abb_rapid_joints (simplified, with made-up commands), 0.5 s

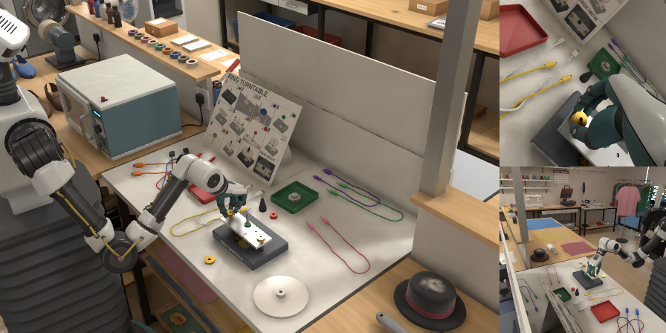R joints 16 20 115 31 -92 -9, 482 -270 951, -1 -1 -100, 93 37 -1, 17, tips 17 30 124, 23 61 125, 6 63 125, -10 40 60, -21 40 54. Torso joints 390. Camera -88 -1423 1955, 41 73 -55, 86 -51 -5
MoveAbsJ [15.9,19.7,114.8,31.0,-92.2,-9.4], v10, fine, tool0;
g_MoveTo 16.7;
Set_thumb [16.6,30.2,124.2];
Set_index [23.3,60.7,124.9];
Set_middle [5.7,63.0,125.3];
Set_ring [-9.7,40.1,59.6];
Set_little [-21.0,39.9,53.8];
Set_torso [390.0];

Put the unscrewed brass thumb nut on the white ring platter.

MoveAbsJ [30.8,25.0,94.2,64.6,-110.3,-60.1], v300, fine, tool0;
g_MoveTo 1.7;
Set_thumb [15.2,43.3,120.1];
Set_index [22.5,55.5,123.3];
Set_middle [5.7,57.3,123.4];
Set_ring [-9.7,41.2,57.5];
Set_little [-21.1,41.1,51.2];
